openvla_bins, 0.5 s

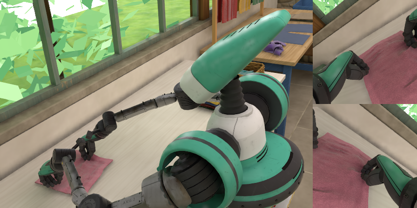R -292 230 1503, -5 93 37, -86 -23 46, 1, tips 16 43 122, 21 58 125, 4 59 125, -12 53 122, -27 55 110. L -380 297 1359, 7 80 59, 86 26 -45, 0, tips 14 -44 124, 21 -52 126, 4 -51 124, -12 -51 121, -28 -54 110. Base. Camera 880, -7 -89 -45

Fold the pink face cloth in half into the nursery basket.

128 128 128 128 128 128 0 128 128 128 128 128 128 128 128 128 128 128 128 128 127 128 140 134 121 128 128 128 91 128 143 129 128 118 128 128 114 129 127 113 128 130 119 127 128 128 128
